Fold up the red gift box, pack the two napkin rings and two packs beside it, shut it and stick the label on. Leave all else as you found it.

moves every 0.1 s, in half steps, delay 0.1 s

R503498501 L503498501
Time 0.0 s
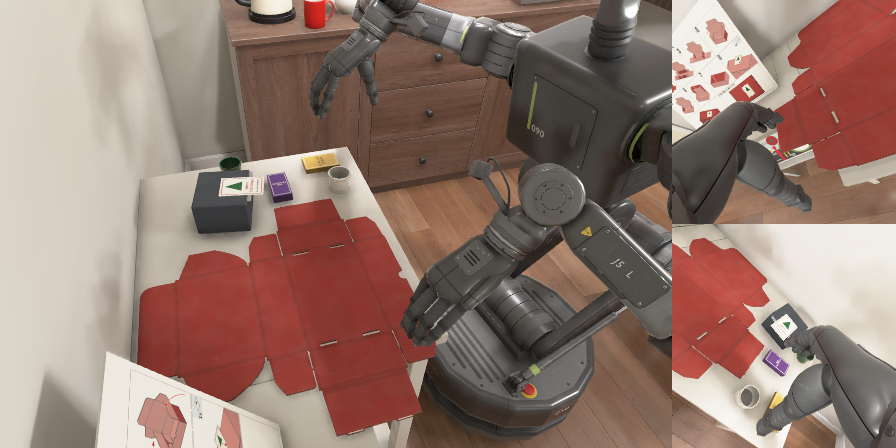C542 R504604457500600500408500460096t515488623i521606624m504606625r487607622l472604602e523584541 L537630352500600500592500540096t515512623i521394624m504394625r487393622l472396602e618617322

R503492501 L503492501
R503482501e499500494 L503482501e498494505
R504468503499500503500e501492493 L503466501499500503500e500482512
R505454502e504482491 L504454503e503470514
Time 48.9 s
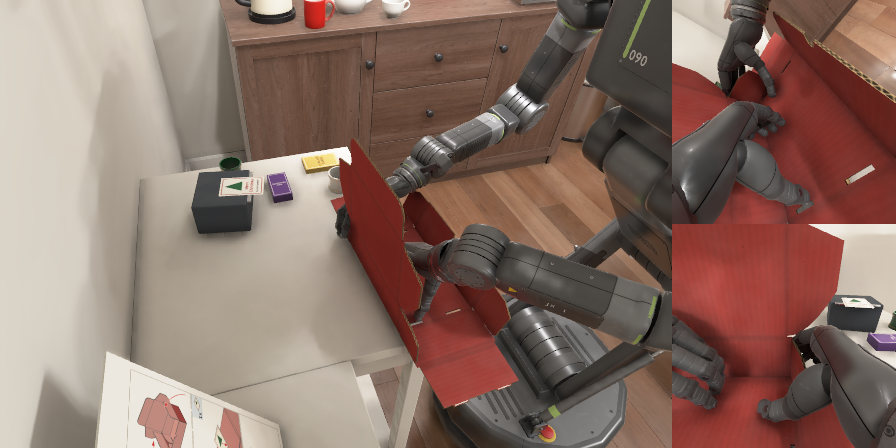C542 R514653415477569432406467498076t522504625i520595625m504595625r487596622l472596607e608628498 L530656383474596495530503405090t515506624i522401625m504402625r488401621l473402606e612602322

Rt487478495 Lt502485502
Rt486478494
R504510500t484480494i503501500
Rt484483494 Li502520502
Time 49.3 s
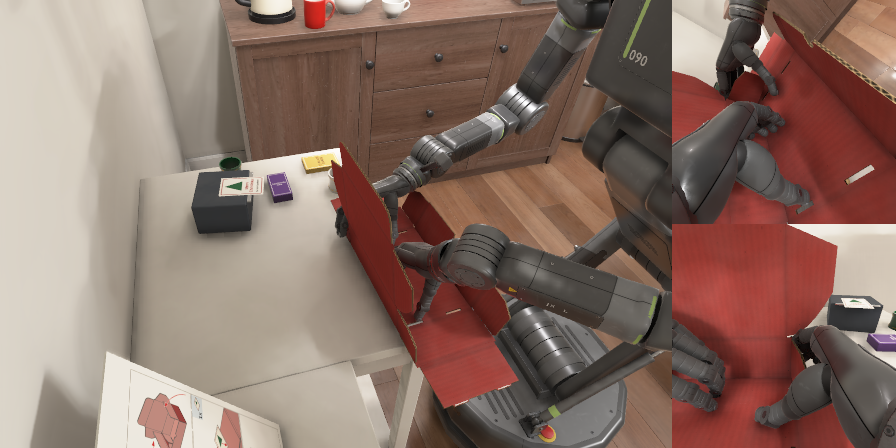C542 R513653415477569431406467499084t521497624i521597624m504595625r487596622l472596607e608628497 L530656383474596495529503404090t515506624i521401625m504402625r488401621l473402606e612602322

Rt483485494i503499501 L507522496
Rt482486494 L513508495493498495500
R504514500505498504500t481489494i503498501 L520490495493494495500t502485502
Rt481492495i503497501 L525468500495494496500i501517502
Rt481494495 L526444501496494497500t500504500i500507501
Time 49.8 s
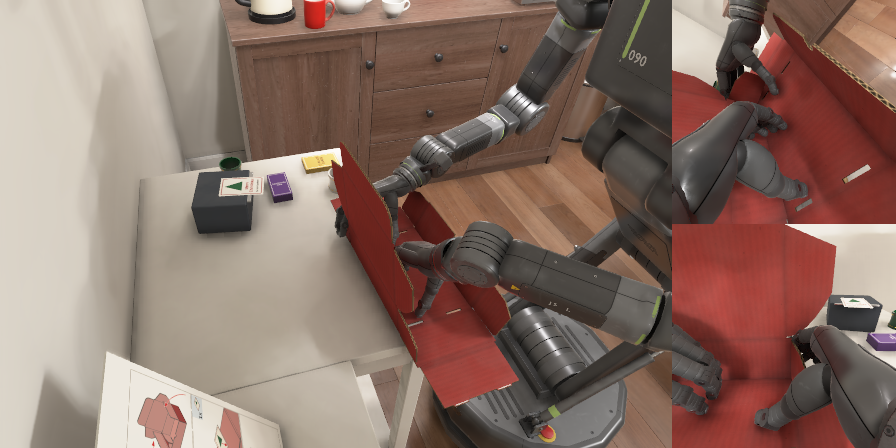C542 R513653414476568431406467499086t520495623i522597625m504595625r487596622l472596607e609629497 L532655382475597492532501405069t516493626i523416627m504402625r488401621l473402606e614601320

Rt479496496 L526414506t499511499i499489500
Rt479497496i501498501 L529408507499494498500t499510498i499485498m500501500r500502500l499500500
Ri501498500 L528426501503484496500i499487498
Rt480496496 L527454494506474494500t500501499i499495498m500503500r500503500l500501500
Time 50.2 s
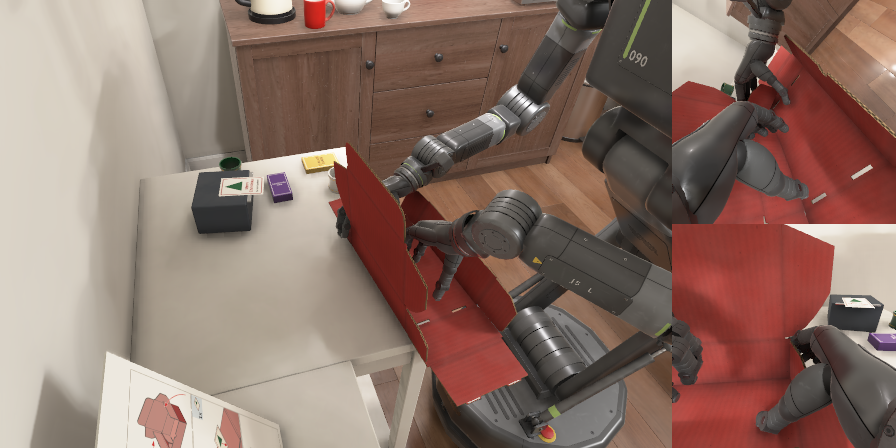C542 R514652414477569431406467499086t519494623i522596626m504595625r487596622l472596607e609629497 L537641383476597491534500406081t515501625i522409627m504402625r488401621l472403606e615598316

Rt483495496i500498500 L524480486508466493500t500497501i499499500m500501500
L522490483508462493500t500487501i500506500m500504500r500504500l500501500
Rt484495496 L522496481510460492500t500498500i500501500m500501500
Rt485494497 L522496481510460492500t500491500i500504500m500503500r500504500l499499500
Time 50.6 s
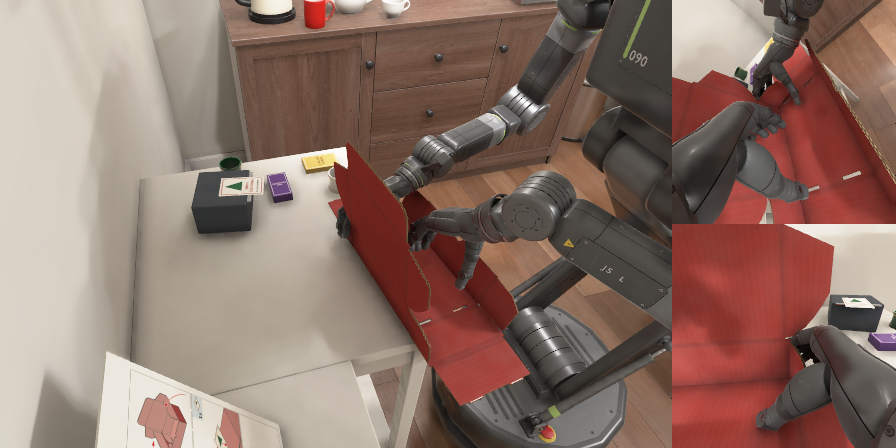C542 R514652414477569431406467499086t519494623i522594626m504595625r487596622l472596607e609629497 L543635380482598491556503417074t515495625i521408626m504405625r488406621l473408608e621598312

Rt487494497 L523498480508458493500t500503499i500500499m500502500
Rt489494497i500500499 L522496483508458493500t500497500i500502500r500503500l499500500
Rt492499500i499500500r500498500l500498501 L522496483508460493500t500484499i500509500m500506500
Rt494507502i499498500m500498500r500494500l500495502 L522496483510460492500t500499500i500504500m500505500r500503500l500503501
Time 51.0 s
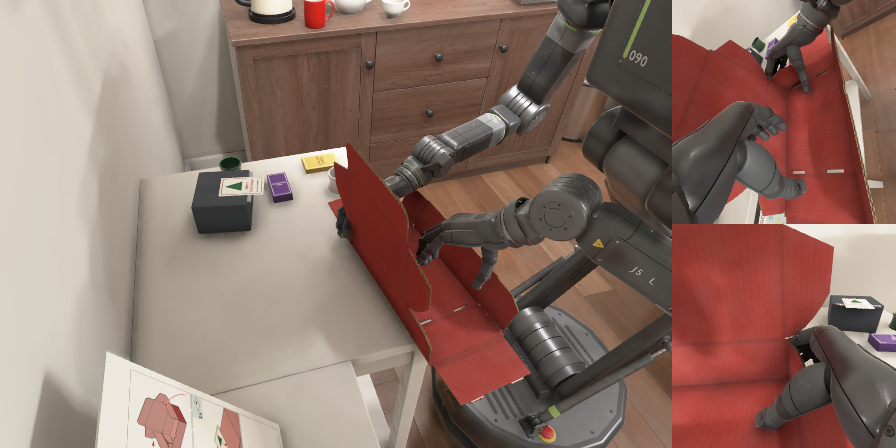C542 R514653414477569431406467499086t520494623i522594625m504595625r487596622l472596607e609629497 L548635377488599493575504434072t515495625i521409625m504407625r488409621l472408608e627599311

R502514503t495514502i499495501m500497500r500501500l500501500 L523496480510460492500t500500499i500501500m500502500
Rt494512502r500496500l500497501 L521496479508460493500t500502500i500501500m500502500
Rt493509501m500498500r500496500l500496501 L521496479507460492500t500499500m500502500r500501500
Rt493503500r500494500 L521496479507460492500t500501500m500503500r500503500l500504500
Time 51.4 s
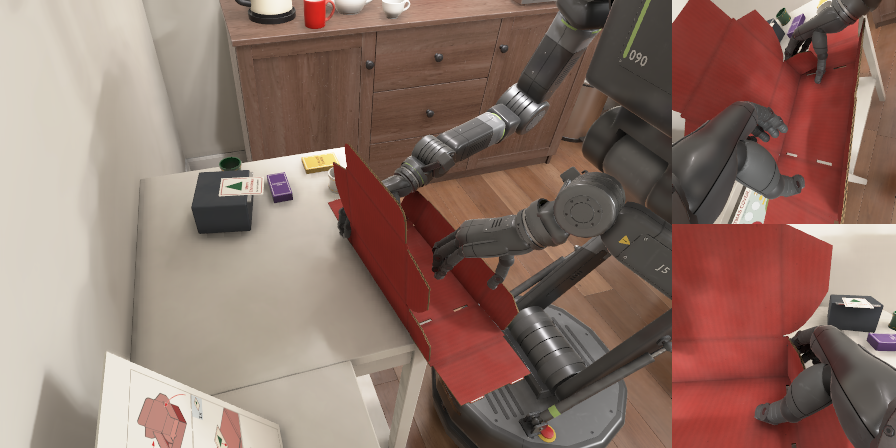C542 R514653415477569432406466498075t522503625i520593626m504592625r487593622l472593608e609628498 L553634373494600497590504457062t515489624i521413626m504412625r488412621l472410609e633601311

Rt493500499i501498500 L523498480510460492500t500498500m500501500r500504500
Rt493499499 L522498478510460492500t500490499i500504500m500502500r500505500l500504500
Rt493498500i501499500 L523496480510460492500t500499500i500503500m500504500
L522496478508460493500t500492499i500505499m500504499r500504500l500503500
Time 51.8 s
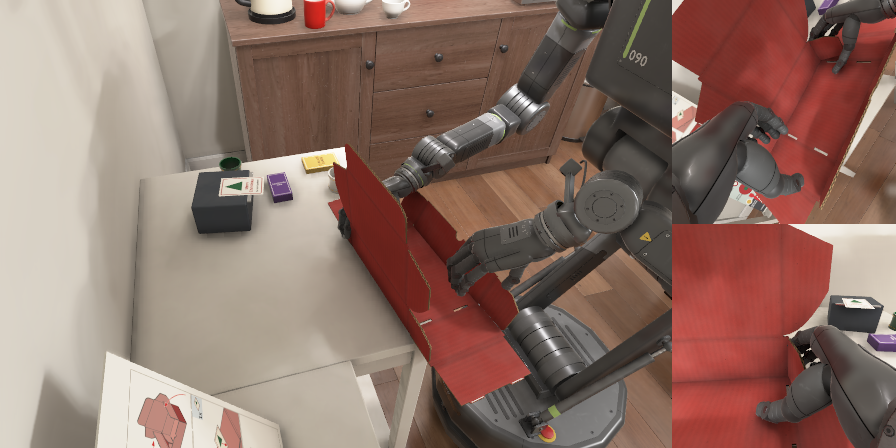C542 R514653414476569432406466498074t522503625i521592625m504591625r487587622l473586610e609629498 L558633369500600503599500488052t515484624i521418626m504415625r488416621l472415609e638604312

Rt493498500m500501500 L523498480508460493500t500503500i500502500m500502500
Rt493497499 L522496478507460492500t500501500i500503500m500505500r499504500l500503500
L522496478507460492500t500496500i500503500m500502500
L522504483506462490500t499500500i500502500m500502500r500502500
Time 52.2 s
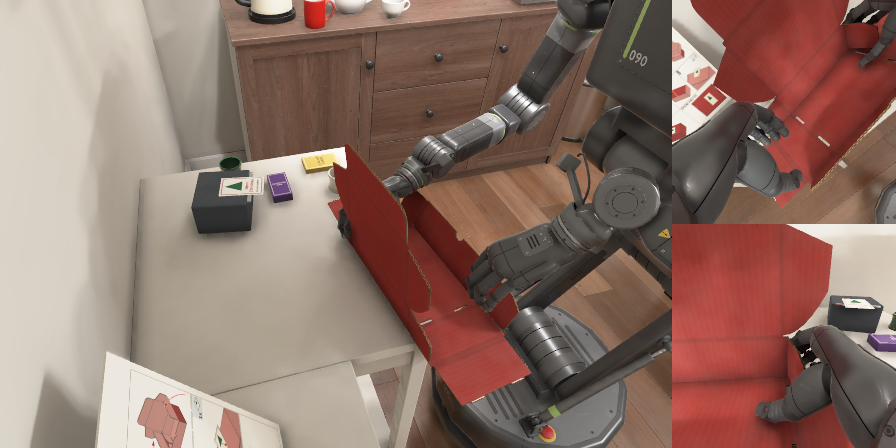C542 R514653414476569432406466498074t522503625i521592625m504592625r487587622l473586610e609629498 L563632365503600509599496515048t515484624i521421625m504420625r487421621l472419609e642606313

L523534496502468483500t500497500i500502500m500501500e500516516
L520564507498478476500t500503500i500499500m500502500
Rt493497500 L504578507496488477500t500502500i500499500
L487572498497494486500
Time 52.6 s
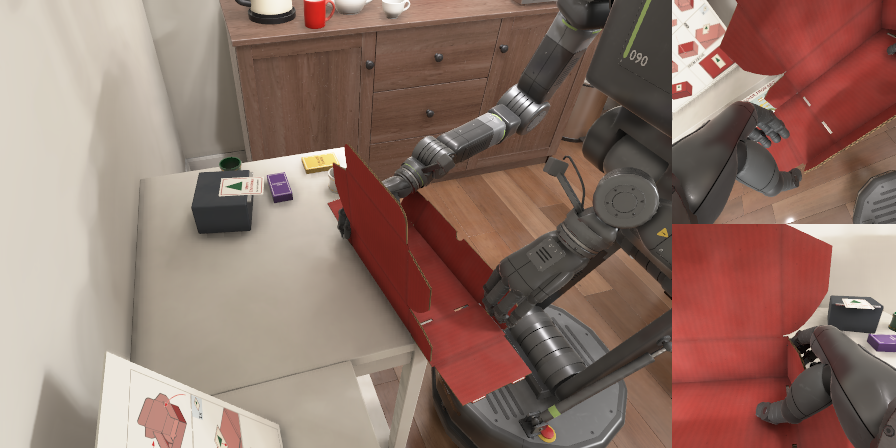C542 R514653414476569432406466498075t522503625i521592625m504592625r487587622l473586610e609628497 L568638364511599512593486533045t515482624i521423625m504421625r488422621l472419609e642608315

L476562493
L472552491
Ri500503500m500503500r500508500l499510496 L475542491500500500500
Rt491495500 L477532492t503493500
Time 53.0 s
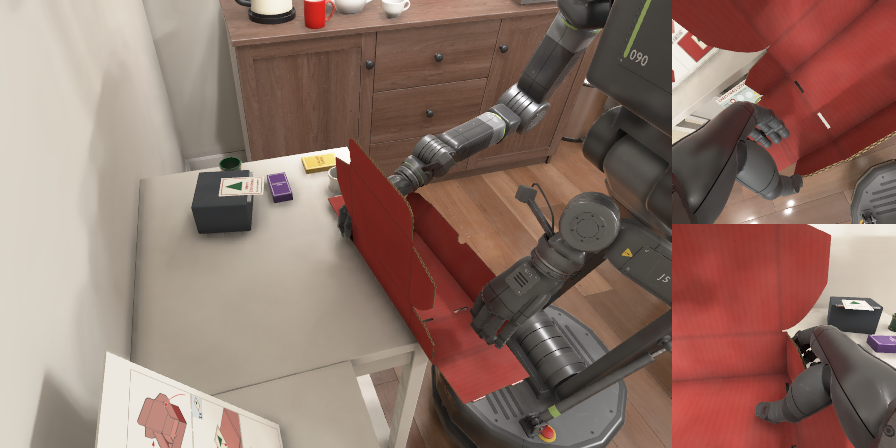C542 R514652415476569432406466498074t523503625i521592626m504592625r487587622l473586610e609628498 L565650363517598511591480536053t513490624i521422625m504422625r488422621l472419609e641611319

Rt490494499l497508497 L478522494t504488500
Rt488494499l497506498 L482516496t505485500
Rt486494498 L487512498t506482500
Rt485494498l496503499 Lt506481500
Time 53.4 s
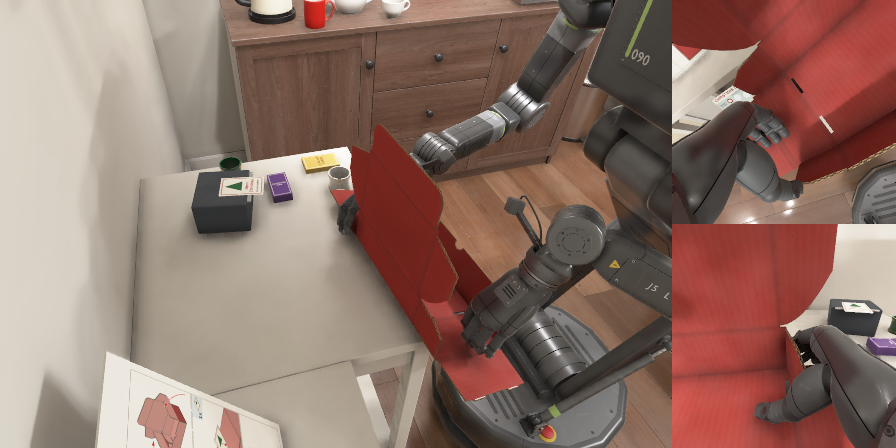C542 R514651415476569431406465497079t523501625i521595626m504595625r487595622l475596607e608628498 L562654362518598511591479536057t511495624i521422625m504422625r488422621l472419609e640612320

Rt483493498l496501499 Lt507479500
Rt482493498l495500500 L493506499t508478499
Rt481493498 Lt509478499
Rt480494498l495499501 Lt509479498
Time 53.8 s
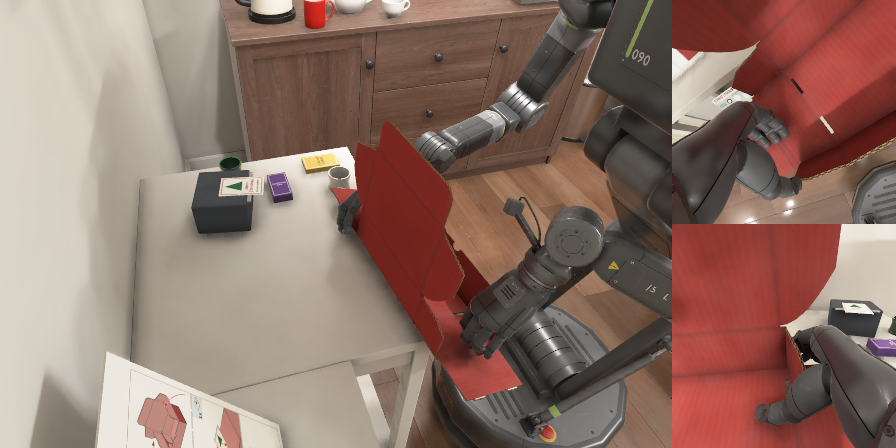C542 R514650414476569432406465497080t522500624i521595626m504595625r488595622l473599605e607628498 L562654362518598511591479535052t512489624i521422625m504422625r488422621l472419609e639612320

Rt479494497l495499501 Lt509480498
Rt478494497l496498501 Lt510481498
Rt481496496l501499500 Lt504493499
Rl503499500 Lt501499500
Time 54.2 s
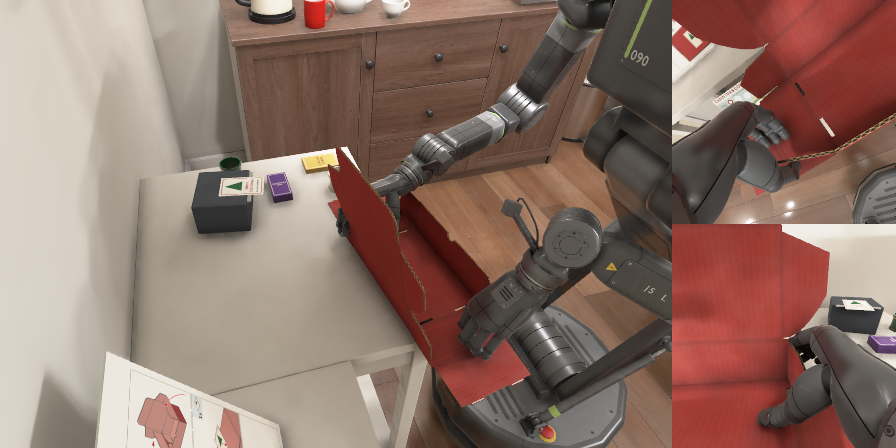C542 R514652414477569432406467498084t516496624i521596625m504595625r487595622l469597606e608628498 L561655362517598511591480536031t520470623i520425625m504423625r488422621l472419609e640612320

Rt482498497 Lt499503501i501496501
Rt482498497 Lt498506501i501496501
L494500501500504504500t498507501i501495501m499499501
Rt482498497i501498500 L478488498502514515500t497507500
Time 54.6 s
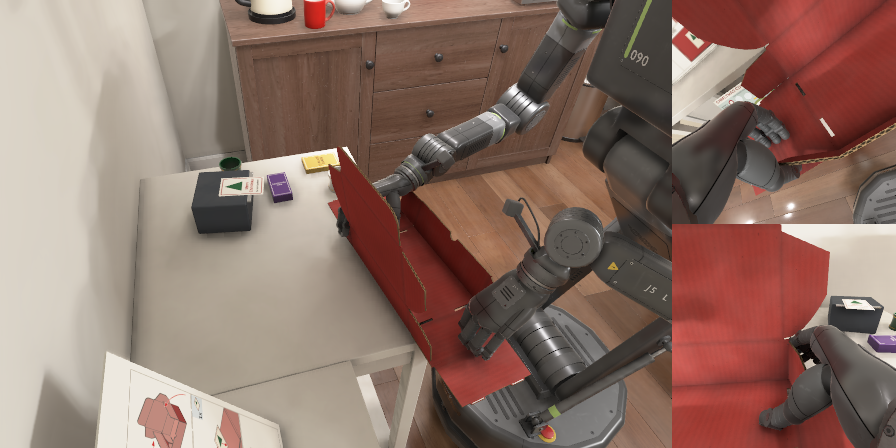C542 R514652414477569431406467498084t515497624i521596625m504595625r487595622l472596606e608628498 L561655362516598511591481536036t519474624i520425625m504422625r488422621l472419609e640612320

Rt482499497 L466478496505520525500t497505500i501497501m500502500r500502500l500502500
L460474497508516530500t497503500i500501500
L463478504510510531500i500505499m500504499r500504500l500504500
L466482510512504530500t499496500i500503500m500501500r500505500l500505500
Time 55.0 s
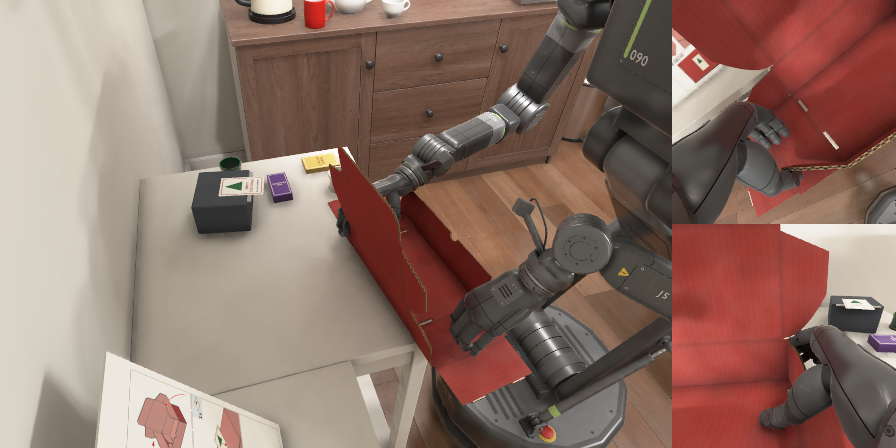C542 R514652414477569431406467498083t515497624i521595625m504595625r487595622l472596606e608628498 L555651361501599513596496526044t515482624i521422626m504424625r488424621l472421609e644610317

Rt483500498i501499501 L469488515512502525500t501486498i500506499m500502500
L472494520515500519500t502474494i499511498m500505499
R497520504 L473498526516498512500t502476493i499511497l500501500
Rt483500497 L478502535519494501500t503476490i499512497m500506498
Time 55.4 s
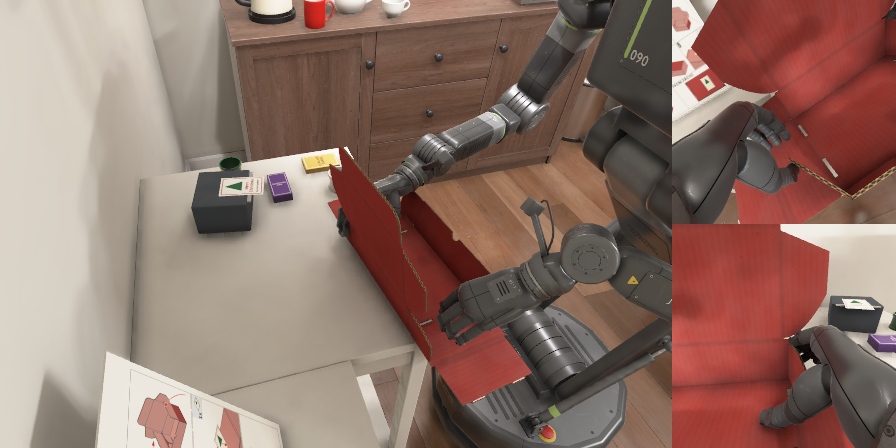C542 R514652414477569431406467498083t515498625i521596625m504595625r487595622l472596606e608628498 L549649365485596522596509525019t516464621i521432624m504429624r488428621l472426609e646612319

Ri501497500 L486504545518490492500t502487495i500510498m500508498r500504500l500504500e478518526
L493504552516486484500t501495499i500506499m500507499
L501504559512484480500t498525509i501493503m500499502
Rt483501498 L510504563509484479500t498527509
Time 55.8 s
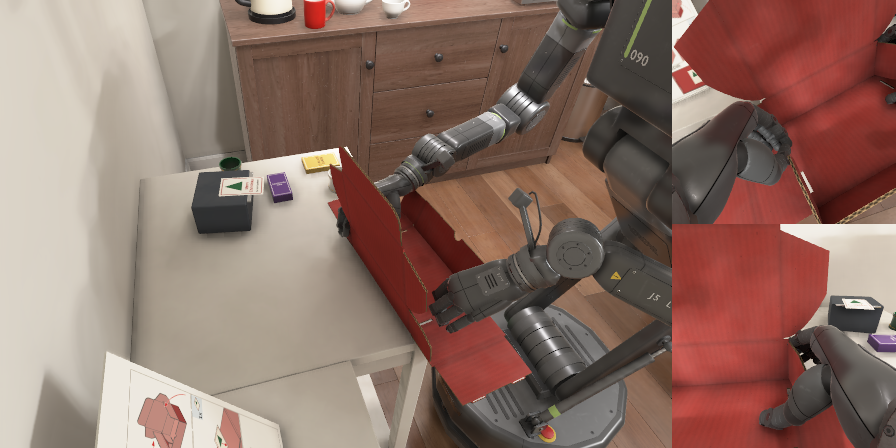C542 R514652414477569431406467498083t515497624i521595625m504595625r487595622l472596606e608628498 L547650374489594532594500533000t517450616i520440623m504437623r488432621l472429609e641617326

Rt483502498 L513504552506488483500t498525507
Rt483504498i499501500 L511506533505492488500t497518504
Rt482506498 L507506512t496515502
Ri499501500 Lt498508501
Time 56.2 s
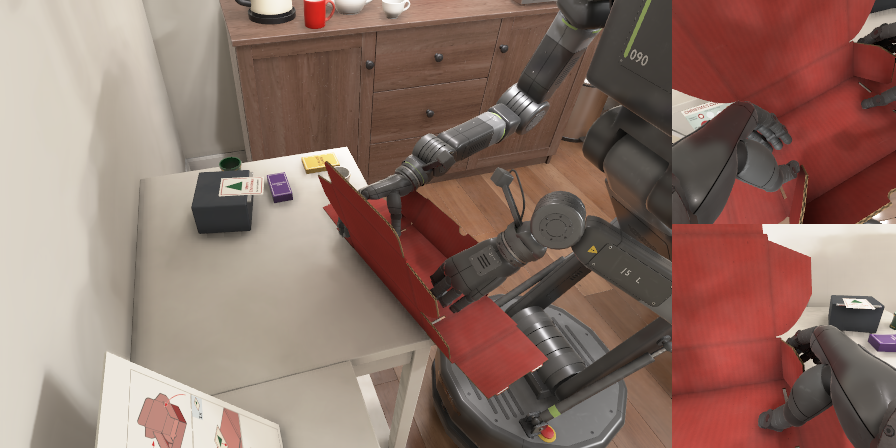C542 R515652414478569431405467498085t515495624i521594625m504595625r487595622l472596606e608628498 L549650383495593536591490540029t515477625i521433625m504433625r488432621l472430609e638620332

Rt482506499
Rt482507499 Lt500501500
L494492485497504504500t501498500i500499500
Rt482508498 L492476452493512516500t501497500
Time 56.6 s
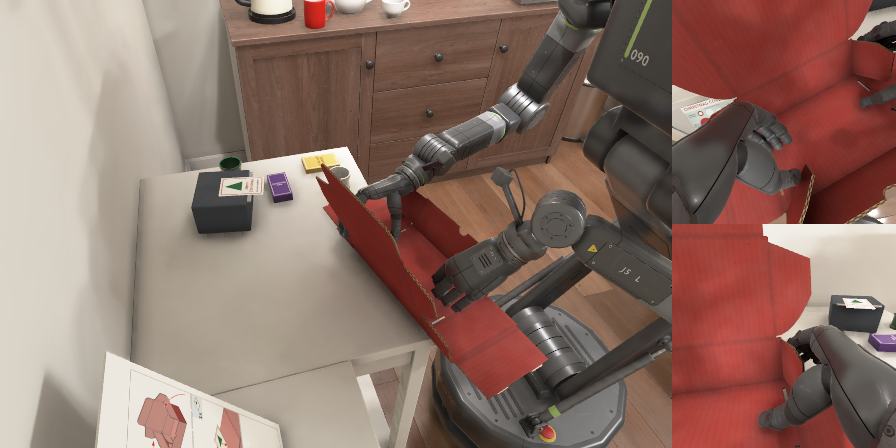C542 R515652414478569431405467498085t515496624i521595625m504595625r487595622l472596606e608628498 L550650383495593536591489540033t514481625i521433625m504433625r488432621l472430609e638619331

Rt482508498 L492462424488518523500i500497500m500498500r500498500l500498500
Rt482509498 L498458414488518523500t501498499i500498500
Rt483509499 L500462422491514517500t501500499i500496500m500495500r500496500l500496500
Rt483510499 L495474429496508509500e527452441
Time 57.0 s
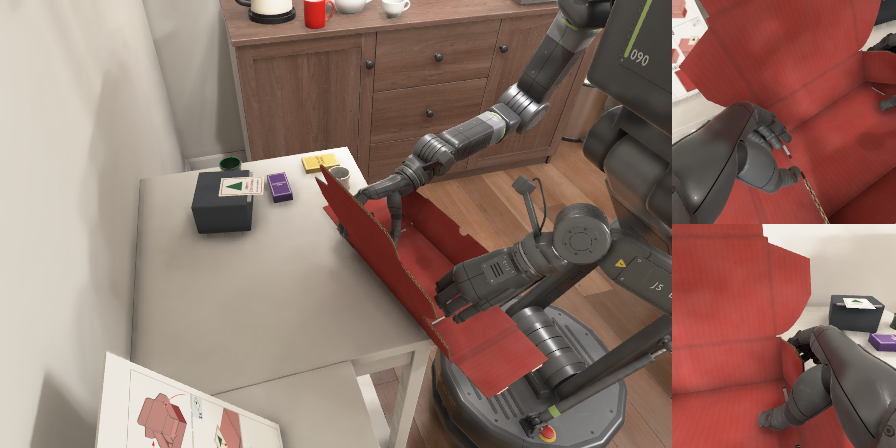C542 R515652414478569431405468498084t515496624i521595625m504595625r487595622l472596606e608628498 L549643369486594530595505530032t515478625i521430625m504431625r488430621l472428609e645611318

L491486434500506504500t500503500i500496500m500495500r500495500l500496500
Rt484510499 L487490436t500503500i500497500l500497500
Ri501499500 L485490437503502501500t500504500i500495500m500496500r500495500l500495500
Rt484511499 L485490437503502501500t500504500m500497500
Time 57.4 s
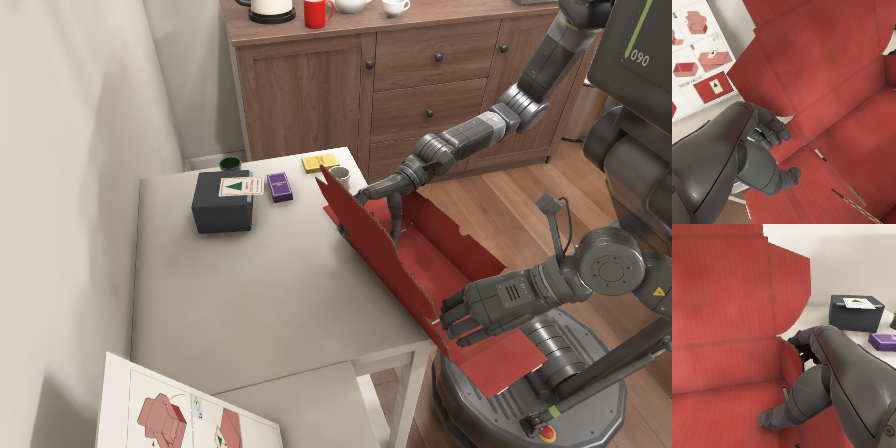C542 R515652414478569431405468498084t515496624i521595625m504595625r487595622l472596606e608628498 L548640357484594530596508526039t515480624i521426625m504426625r488425621l472424609e648605311

L479494450500496504500
Rt484511499 L459502475497484511500m500499500
Rt485511499 L440508499494472517500
L433514512490466519500
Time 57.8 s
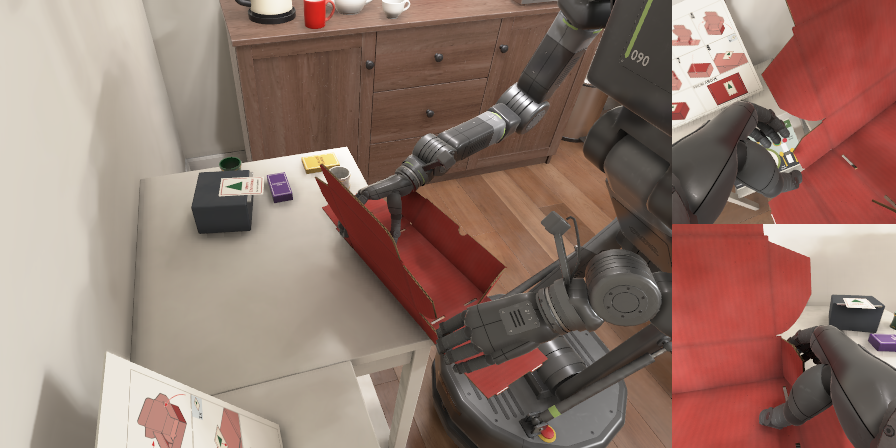C542 R515652414478569432405468498083t515498624i521596625m504595625r487595622l472596606e608628498 L542639347477593529594513531046t515484624i521423625m504423625r488422621l472420609e647605311

L439520514490468519500
L455532514493474516500
Rt485508499i500498500 L477544513496482509500
Ri499498501 L496556514
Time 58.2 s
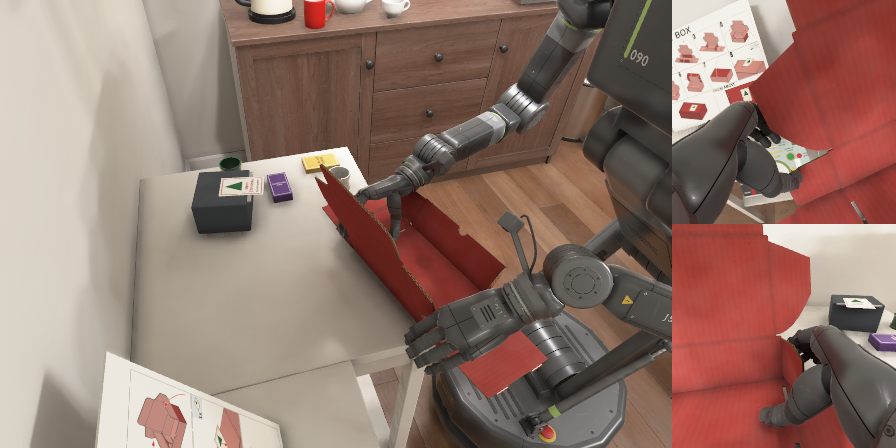C542 R515652414478569431405467498081t516500624i521596625m504595625r487595622l472596606e608628498 L531643349462591518584526548047t515484624i521423625m504422625r488422621l472420609e644617325

Rt485507499 L505556513e516516521
Rt485506499i500497501 L509546511
Rt485505499 L507530505t501499500
Rt485504499i501496500 L506520503
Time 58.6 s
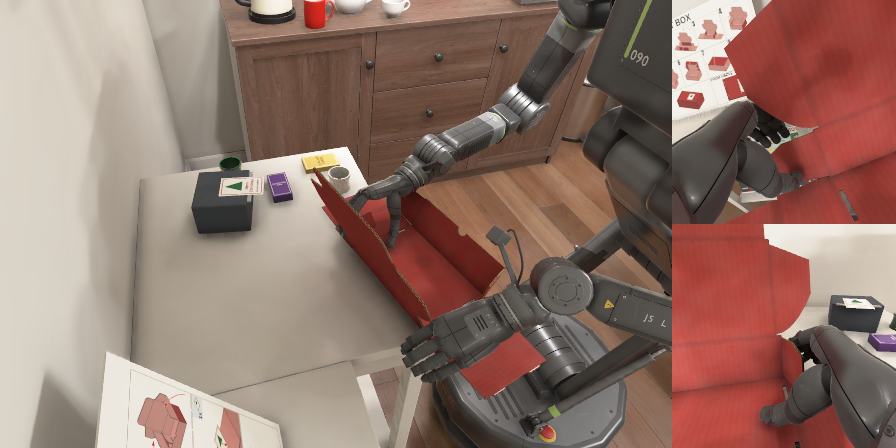C542 R515652414477569431406467498080t516501625i520597626m504595625r487595622l472596606e608628498 L533652351461590517583527550047t515485624i521423625m504422625r488422621l472420609e646619328

Rt485504499 L503512501
Rt485503499i501496500
hold
Rt485502498 Lt499504500
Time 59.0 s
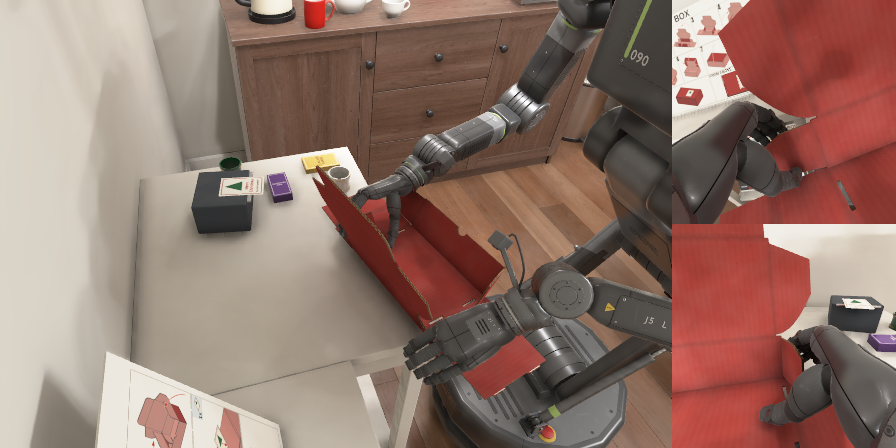C542 R515652414477569431406467498079t516501625i521595625m504595625r487595622l472596606e608628498 L534654351461590517583527550043t516481624i521423625m504422625r488422621l472420609e647619329

Lt498505500
Rt486502498 L498504501500502500500t498505501
Rt486501498 L504502500502512495500t498506501
L513496499504524486500
Ri500497501 L519492496507532480500t497508501
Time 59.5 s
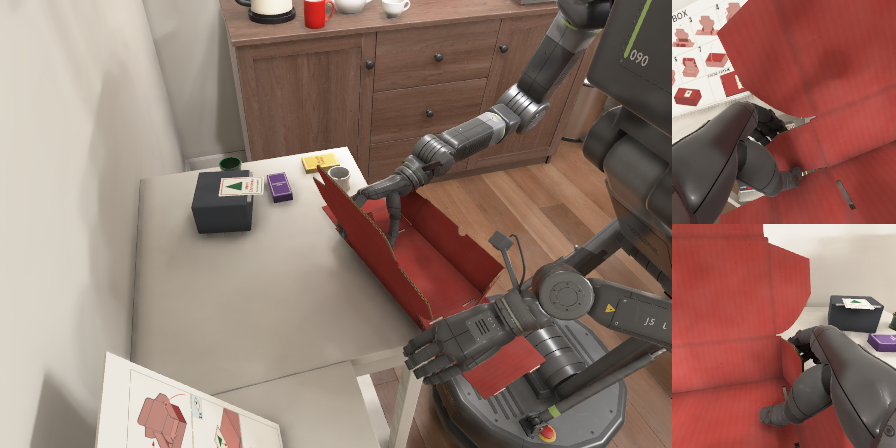C542 R514652414477569431406467498080t516500624i521595625m504595625r487595622l472596606e608628498 L534654352462591519584526548042t516480624i521423625m504422625r488422621l472420609e647618327

Rt486501499i500498501 L521490497509534479500t498505500i500501500m500501500r500501500l500501500
L522488502508528482500t499499500
L523486512506522485500t501497499i500502500m500502500r500502500l500502500
Rt486500498 L521488525505512488500t501496500m500501500r500503500l500503500
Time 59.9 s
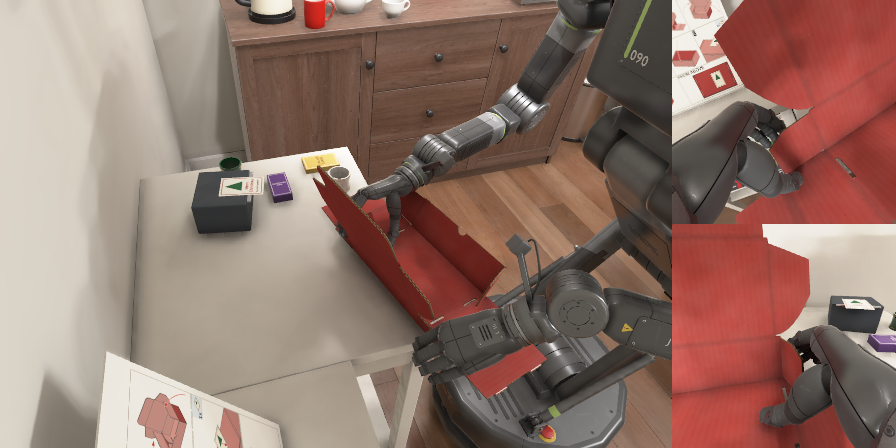C542 R514652414477569432406467498080t516500625i521594626m504595625r487595622l472596606e608628498 L539653352478593529595513530047t514485625i521423625m504423625r488423621l472421609e645608314

L518490531502506492500t501487498i500506499m500503499r500505500l500505500
Ri500499500 L512492537502500495500t500496500i500504500m500504500
Rt486499499 L506494540t500497500i500499500r500505500l500505500
L499498544498496505500t500499501m500504501
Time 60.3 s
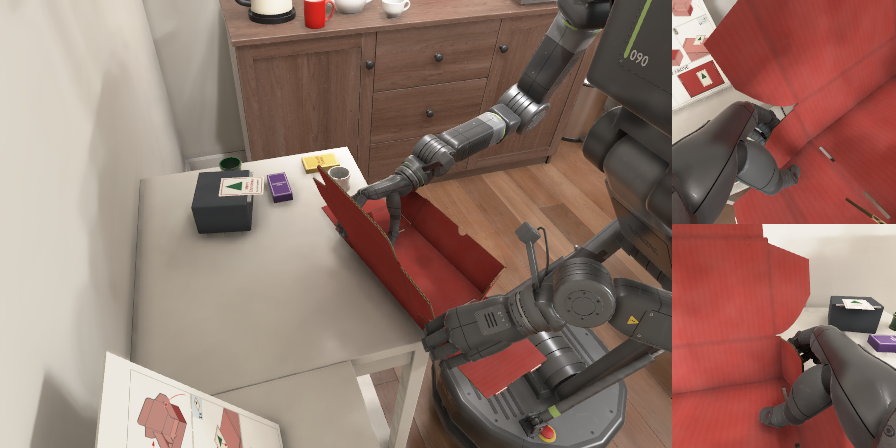C542 R514652414477569432406467498080t516500624i521594626m504595625r487595622l472596606e609628498 L544651358486594532597506525035t515477624i521426625m504427625r488428621l472426609e644607314

Ri500501500 L490502547496494514500t500497500i500499500m500504500r500503500l501503500
Rt487498498 L478502551496492521500t500499500m501500500r500501500l501501500
L467502555493492524500t501491498i501507499m500501499
Rt489494498i500501500 L455504555491490528500t502476493i502515498m500506498r500501500l500501500
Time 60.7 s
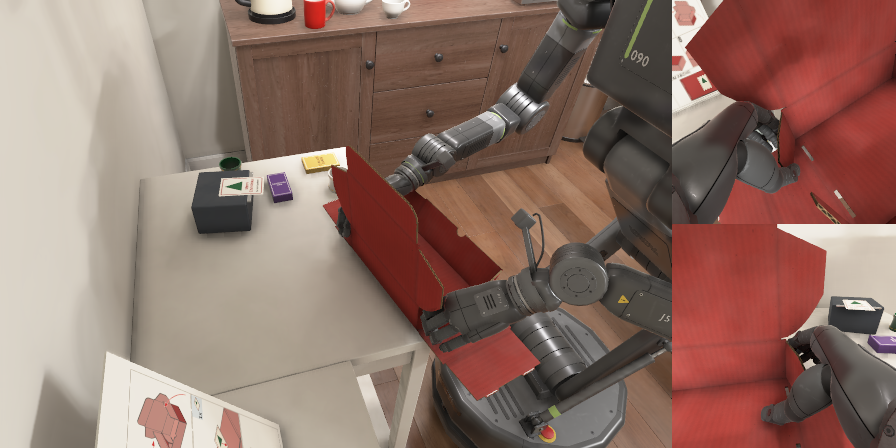C542 R514652414477569432406466498077t514503625i520595626m504595625r487595622l472596606e608628498 L541651365475593528594516530034t516476624i518423625m504430625r488431621l473429609e646615323

Rt490492498 L447504557490490531500t503465486i502522496m500510497e489552584
Rt490490497i503496501 L443504555493492529500
Rt491489497i505493502 L445504554495496524500t499484493i504517496m500506499
Rt491488497i507489503 L459502546497502515500t496496499i505513497m500502500
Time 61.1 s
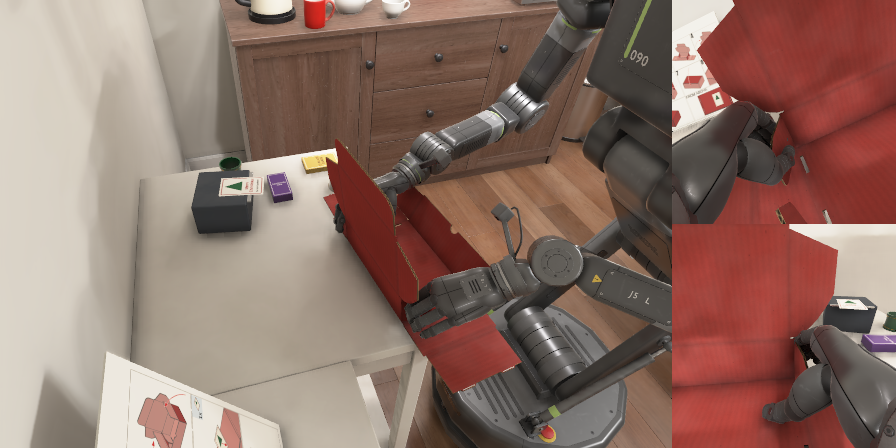C542 R513652417475569432406467501081t514504625i513604623m503596625r487595622l472596606e609628499 L532652369456588516585535538000t522450616i515431624m504439622r488432621l473430609e644624337

Rt491487496i509486503 L475502541500506509500t495505503i506509499m501499501
Rt491486496i510484504 L486500537503510505500t494511505i506507500m501497501
Rt491485496i511483504 Lt493514505i506505500m501497501
Ri512482504 Lt493513505i506504501m500497502
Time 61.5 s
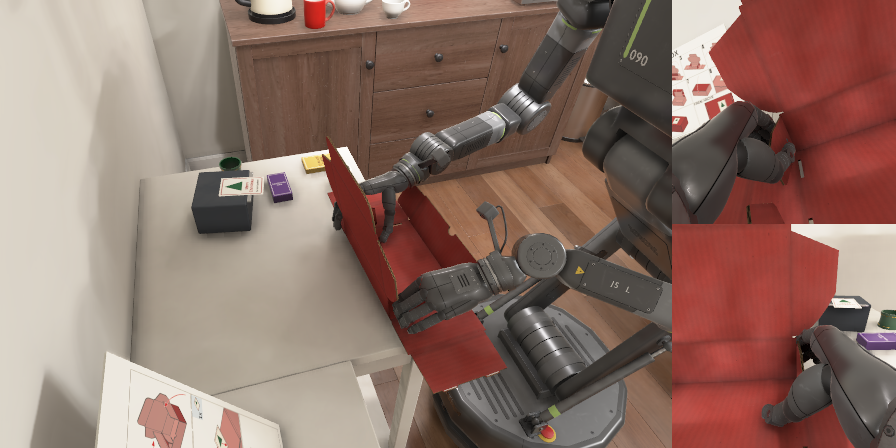C542 R512652418474568432406467503081t515503624i513603622m502596625r487595622l472596606e610628498 L529652370452587512582540540003t522452618i515432624m504438623r488432621l473430609e644625341

Rt491486497i512481504 L491498533t494509503i504503500m500497501
Ri512480504 L499472523509516495500t495507502
Rt491487497i512479505 L510442513514522488500t495509502i505503501m501496501r500499500l500499500
Rt491489497i511478504 L530422508518526483500t495510501i505501501m501495501r500498500l500498500
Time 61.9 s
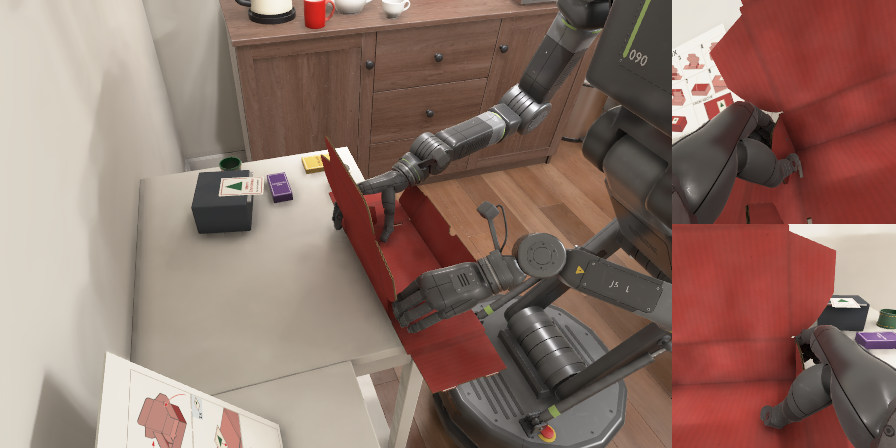C542 R512652418474567431406467503083t516499624i517600623m503595625r487595622l472596606e610629498 L530650370455588515584536539019t520467623i514430624m503435624r488432621l473430609e643623336

Ri510478504 L549426509522530481500t495508501i505501501e496440403
Rt486497498i509479503 L564436503522528481500t495507500i506500500m501496500r500497500l500497500
Rt485502499i506483502 L569450492517524481500t496504500i507503499r500498500l500498500
Rt484507500i505489501 L573466471514518483500t497504499i507502499m501497500r500497500l500497500
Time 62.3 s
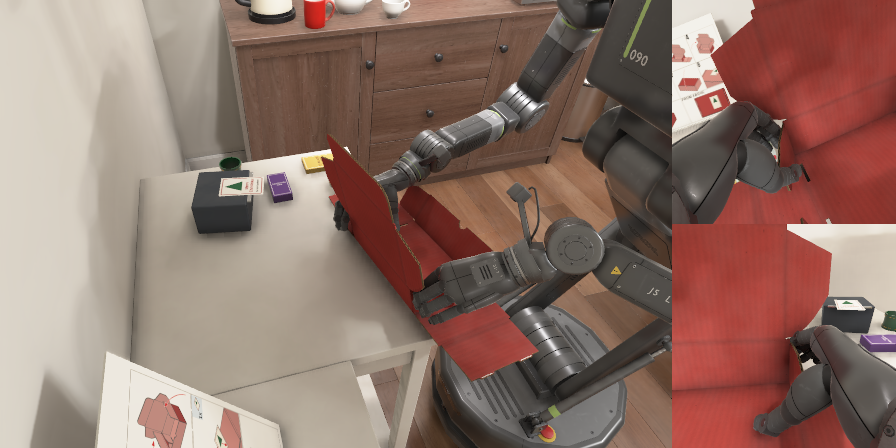C542 R513651417476568430405468501088t520489622i525589627m504595625r487595622l472596606e608628499 L539640369469591529592521533034t516478625i515426626m503430625r488430621l473428609e644614322

Rt483508500i503495500 L572478453509512488500i506503498
Rt482507499i502500499 L549488461505506493500t499501500i505503499
Rt482507499i500502499 L523492480t501498500i501500500m500497500
Rt482506499i499504499 Li499499501m500499500
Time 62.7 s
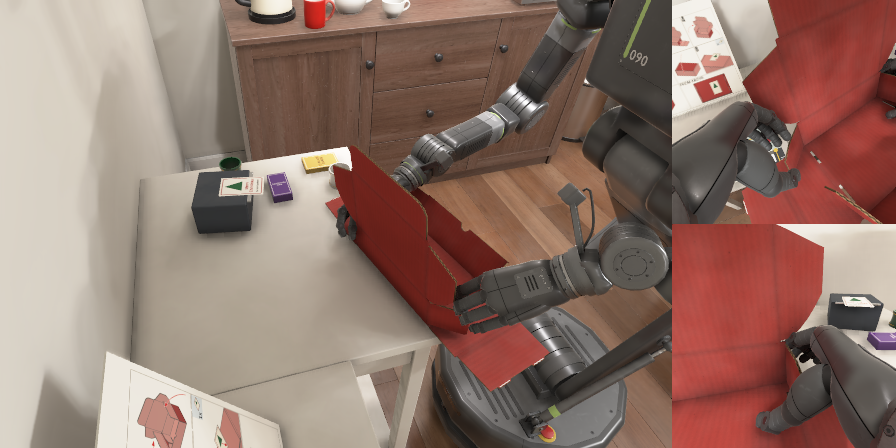C542 R514653414478569431405468499080t518495623i529583627m504595625r487595622l472596606e608628498 L554636361479590537596510527038t514481624i523429624m504428625r488427621l473425609e655602309

Rt482506499i498505499 Li498499501
Rt482506498i498506499 Lm500501500
Rt482506498i498506499 Li499500500
Rt482506498i498505499
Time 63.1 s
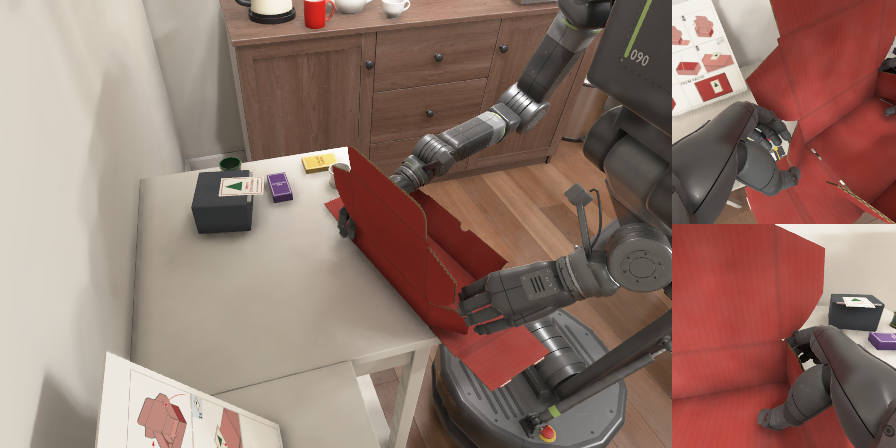C542 R515652414478569431405468498080t517498623i526590626m504595625r487595622l472596606e608628498 L554636361480591537596510527037t514479624i521427625m504427625r488427621l473425609e655602309

Rt482506499i498504500 L493502499
Ri498503500 L491504500
Rt483506499i497502500
Ri497500500
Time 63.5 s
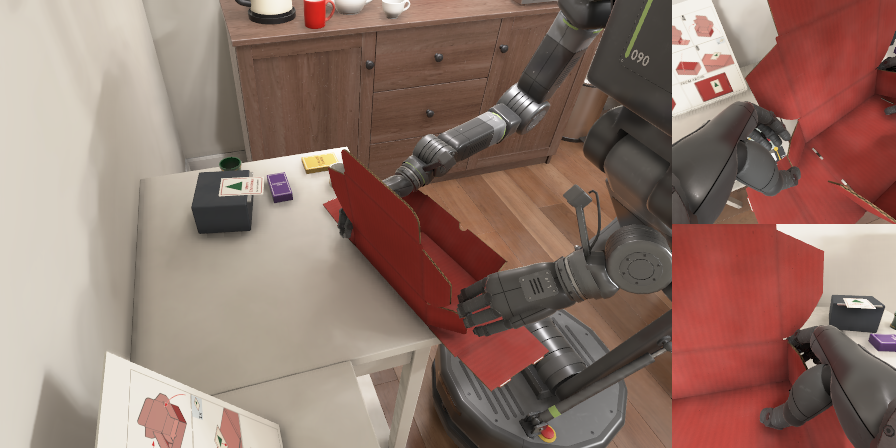C542 R515652414478569431406467498081t515499624i523595625m504595625r487595622l472596606e608628498 L554636361480591537596510527037t514479624i521428625m504428625r488427621l473425609e654602309

hold
Ri500499500
Lt501501500i500498500m500498500r500498500l500498500
L494498510495508498500t501502500m500497500l500497500
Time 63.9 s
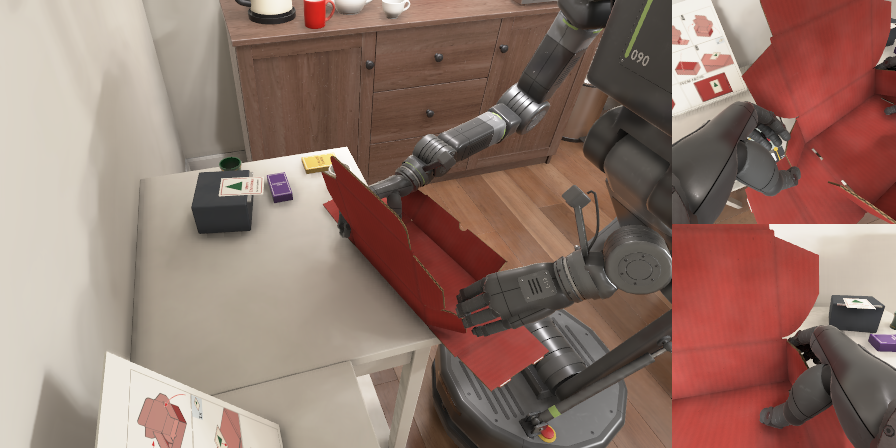C542 R515652414477569431406467498081t515499624i521596625m504595625r487595622l472596606e608628498 L554636361480591537596510527037t515479624i521427625m504428625r488427621l473425609e654602309

L492494523486520496500m500498500l500498500
Rt482506498 L489490534479528496500t500504500i500496500m500496500r500496500l500497500
L491490537479530496500t500501500i500499500m500499500r500499500l500499500
Ri500499500 L491490537479532496500t500505500i500495500m500495500r500495500l500495500
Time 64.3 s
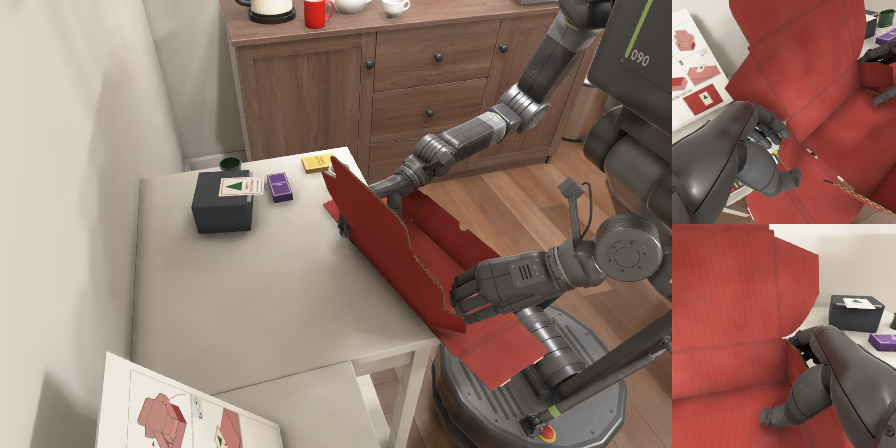C542 R515652414478569431406467498082t515499624i521595625m504595625r487595622l472596606e608628498 L553635366487595529599510510044t515483624i521424625m504423625r488423621l472421609e647602309

L491490537479532496500t500501500i500499500m500499500r500499500l500499500
L491488537479530496500t500506500i500494500m500495500r500494500l500495500
L491490537479530496500t500501500i500499500m500499500r500499500l500499500
L491490537480530497500t500506500i500494500m500494500r500494500l500494500
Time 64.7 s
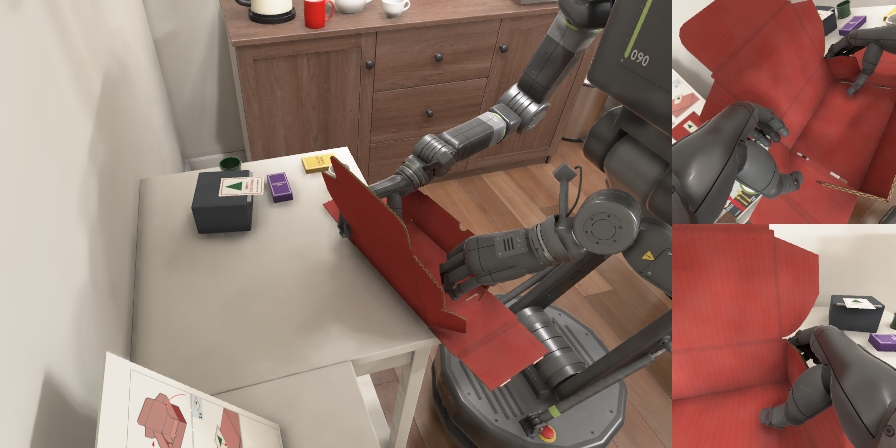C542 R515652414478569431406467498081t515499624i521595625m504595625r487595622l472596606e608628498 L552633372494598519599508490052t515486624i521420625m504420625r488419622l472417609e639601309

L490492535480532497500t500501500i500499500m500499500r500499500l500499500
L490496531481532499500t500506500i500495500m500495500r500495500l500495500
L485502527482534505500t500501500i500499500m500499500r500499500l500498500
L484506520484534509500t500506500i500495500m500494500r500494500l501498500
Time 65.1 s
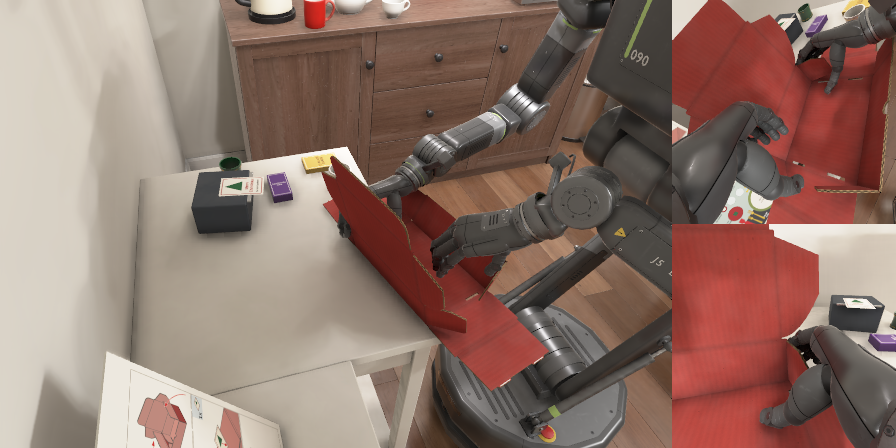C542 R515652414478569431406467498081t515499624i521595625m504595625r487595622l472596606e608628498 L551632378497600505594505465060t515491624i521415625m504415625r488415622l472411609e628601312

Rt482507499 L483508519485534511500t500501500i500499500m500499500r500499500
L482510517485534511500t500506500i500495500m500495500r500495500l500495498
L482510517485534511500t500501500i500499500m500499500r500499500l500498499
Rt482506498 L482510517486536512500t500505500i500495500m500495500r500495500l499495498
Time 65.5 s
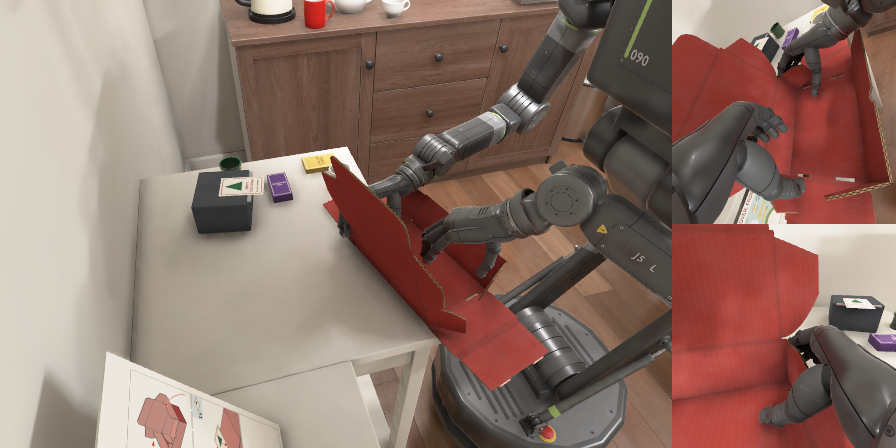C542 R515652414478569431406467498081t515499625i521595625m504595625r487595622l472596606e608628498 L548634381490600497584506446068t515495624i521412626m504412625r488411622l473410609e625600312

L482510517488536511500t500501500i500499500m500499500r500499500l500499500
Ri500500501 L484510516488534511500t500505500i500495500m500495500r500495500l500497499
Rt482505498 L484510516485534511500t500501500i500499500m500499500r500499500l500499500
L484510516485534511500t500505500i500495500m500495500r500495500l500496498
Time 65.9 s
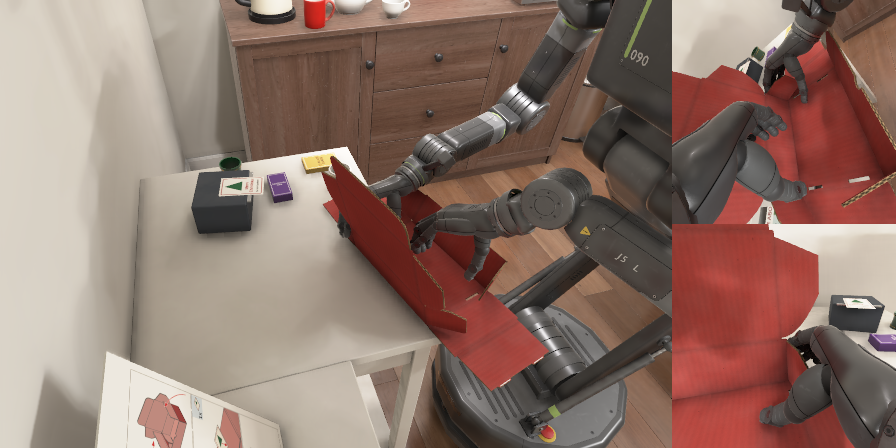C542 R515652414478569431406467498082t515499625i521596626m504595625r487595622l472596606e608628498 L545636385480598490566506425076t515499624i521408626m504407625r487407622l473407608e620598313

Ri500499500 L481510515485536511500t500501500i500499500m500499500r500499500l500498499
L481510515486536512500t500505500i500495500m500495500r500496500l500496498
Rt483505498 L482512517486534512500t500501500i500499500m500499500r500499500l500499500e476484502
L482522512487530510500t500504500i500497500m500497500r500496500l500497499
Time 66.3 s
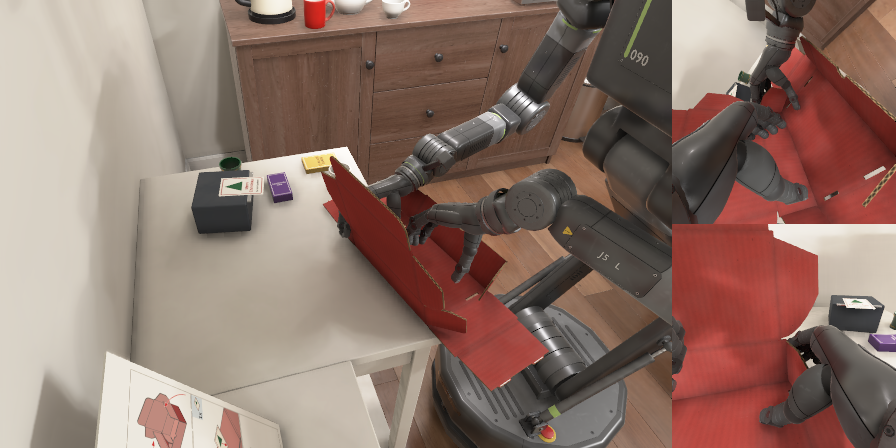C542 R515652414477569431406467498082t515499625i521595626m504595625r487595622l472596606e608628498 L541638387469594487546502411084t515503624i521403626m504404625r487403622l472403606e616595314

L481536506492522507500m500498500
R493516504503498498500 L479556496495512503500r500498500
R492510502505498488500i500499499 L478568489
R490504499505496481500t484504498 L473564485
